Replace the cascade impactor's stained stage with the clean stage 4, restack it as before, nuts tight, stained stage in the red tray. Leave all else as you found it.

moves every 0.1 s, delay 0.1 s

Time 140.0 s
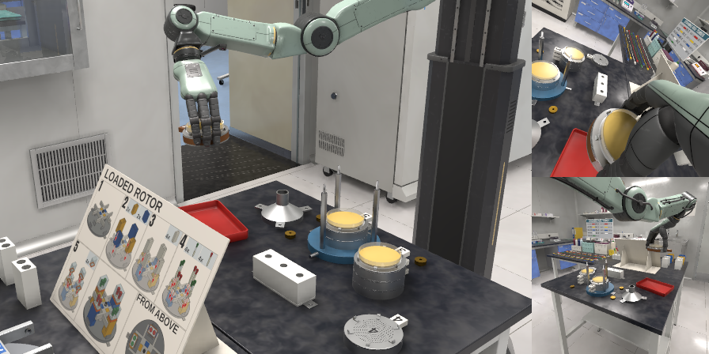C522 R464622620506600501528500404099t519499649i527617650m505618650r484612645e529574670

R500516500e499517499
R500516500t501525501i498486501m502489500e499517499
R500516500e499518500
R501518500e499519499
R501518500e500518500
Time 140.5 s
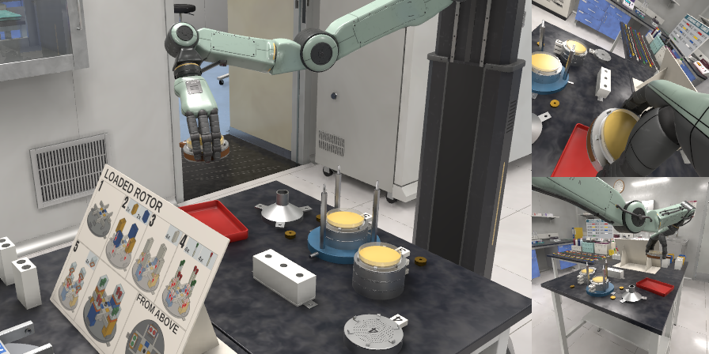C522 R464632620506600501528500404099t520499649i527617650m505618650r484612645e529584671

R500516500e499516500
R500516500e499516500
R500515500e499517500
R501516500e499518500
R501517500e500517500
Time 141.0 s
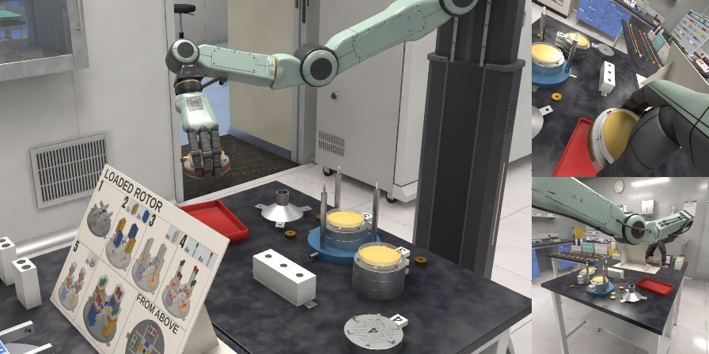C522 R464642620506600501528500404099t520499649i527617650m505618650r484612645e529594670

R500514500e499515500
R500515500e499516499
R500515500e499517500
R500517500e499518500
R500518500e499518500
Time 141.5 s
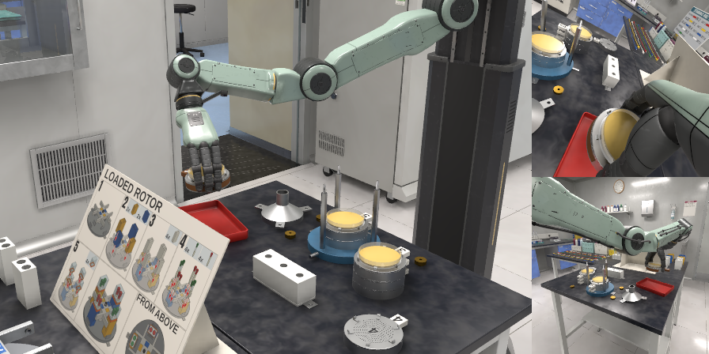C522 R464651620506600501528500404099t520499649i527617650m505618650r484612645e529603670

R501517501e500518500
R501514500e500516500
R500514500e499515499
R500516500e499516499
R500517500e499517500
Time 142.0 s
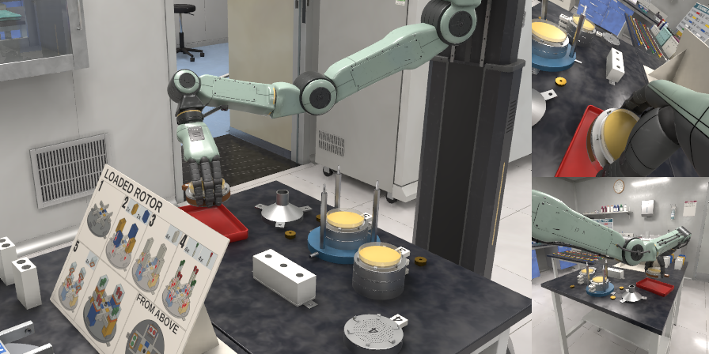C522 R464661620506600501528500404099t520499649i527617650m505618650r484612645e529613670

R500516500e499517500
R501516500e499517500
R501514500e499516500
R500511500e499515499
R500507500e499512499
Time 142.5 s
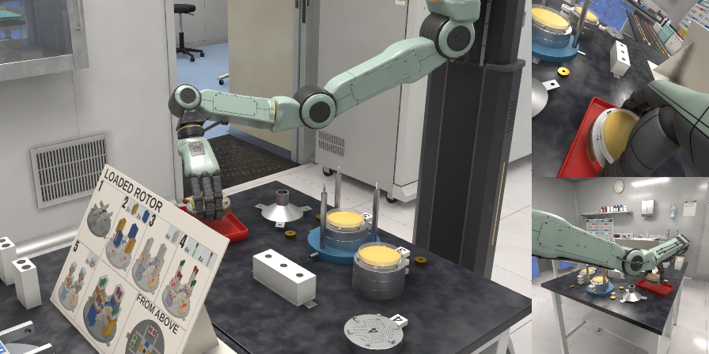C522 R464670620506600501528500404099t520499649i527617650m505618650r484612645e529622671

Re499507499
hold
hold
hold
hold
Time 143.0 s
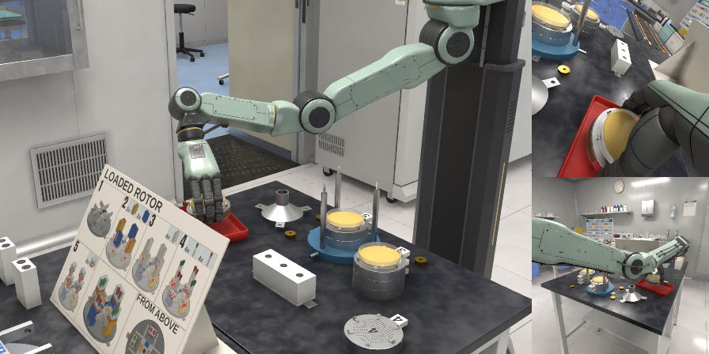C522 R464671620506600501528500404099t520499649i527617650m505618650r484612645e529625670

R498508501501499500500
R497515502501498500500
R498517501500498500500
R499516501
R500512500
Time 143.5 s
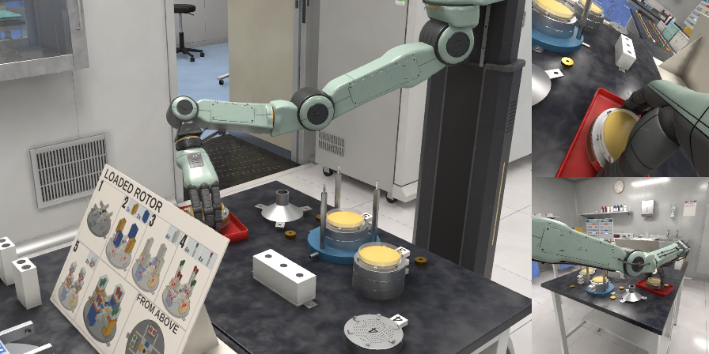C522 R463677621506600502530500405099t520499649i527617650m505618650r484612645e528623670

R500508500
R500504500
hold
hold
R500502500t499519501i499490501m501492500
Rt500506501i500497501m500497500
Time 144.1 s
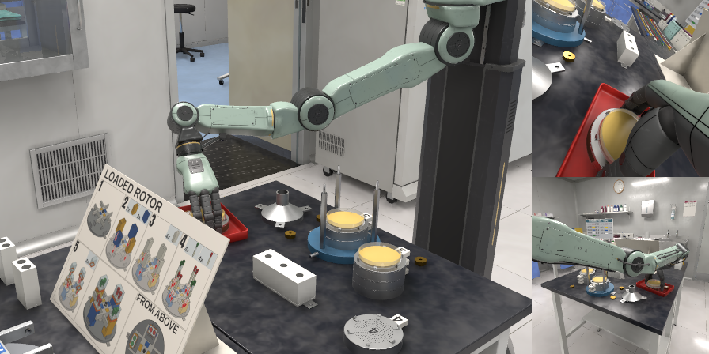C522 R463680621505600502530501405099t520498649i527617650m505618650r484612645e528623670

Rt500499500i500501500m500500501
Rm500501500r500501500
Rr500502500
Rt500500501i500501500m500501500
Rt500498500i500503500m500503500r500504500
Rt500493499m500508501r500509500
Rt499491497i500505499m500508500r500511500
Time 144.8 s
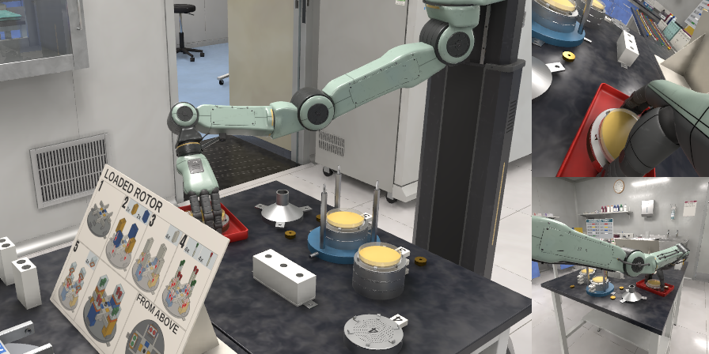C522 R463680621506600502530500405106t520495649i528620650m505620650r484615646e528623670

Rt499494498m500507500
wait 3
Rm501500500
hold
Rm501499500
hold
Rm500498500
hold
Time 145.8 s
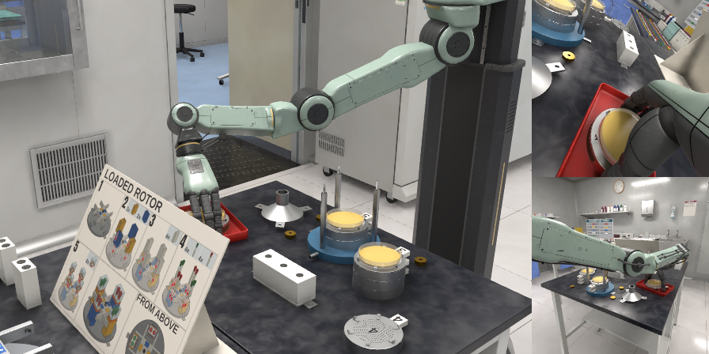C522 R463680621506600502530500405115t519487647i528625649m506628649r484626646e528623670

hold
Rm500498500
Rm500497501
R500500500
Rm500497501
hold
hold
hold
hold
Rm500497500
hold
hold
hold
hold
hold
Rm499499501
Rm499500501
hold
hold
hold
hold
hold
Rm500501499
hold
hold
Rm500501500
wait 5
R500498500m500500501
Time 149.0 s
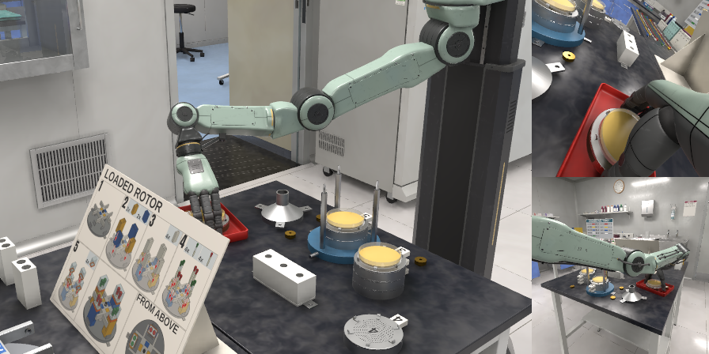C522 R463680621506600502530500405115t519487647i528625649m505626649r484626646e528623670

R500489500
R500477500
R501466500500502500500
R501462500500505500500m500500499
R500473500500511501500
